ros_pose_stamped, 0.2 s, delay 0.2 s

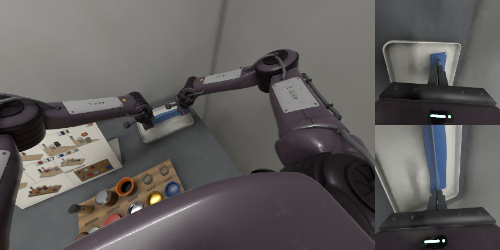R 647 -170 70, 49 6 -87, 86 10 50, 2. L 623 38 71, 50 5 -86, 86 10 50, 2. Base. Camera 126 -27 658, 54 -21 -81, -36 -93 0
right_pose: {position: {x: 0.6467, y: -0.1701, z: 0.0702}, orientation: {x: 0.640, y: 0.723, z: 0.194, w: 0.170}}
right_gripper: {position: 0.0023}
left_pose: {position: {x: 0.6226, y: 0.0378, z: 0.0708}, orientation: {x: 0.643, y: 0.720, z: 0.194, w: 0.174}}
left_gripper: {position: 0.0022}
base: {forward: 0.0000, left: 0.0000, turn_left: 0.000}

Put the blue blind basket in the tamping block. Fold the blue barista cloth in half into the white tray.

right_pose: {position: {x: 0.6255, y: -0.1734, z: 0.0511}, orientation: {x: 0.640, y: 0.723, z: 0.194, w: 0.170}}
right_gripper: {position: 0.0021}
left_pose: {position: {x: 0.6017, y: 0.0363, z: 0.0503}, orientation: {x: 0.643, y: 0.721, z: 0.195, w: 0.173}}
left_gripper: {position: 0.0019}
base: {forward: -0.0001, left: 0.0001, turn_left: 0.000}
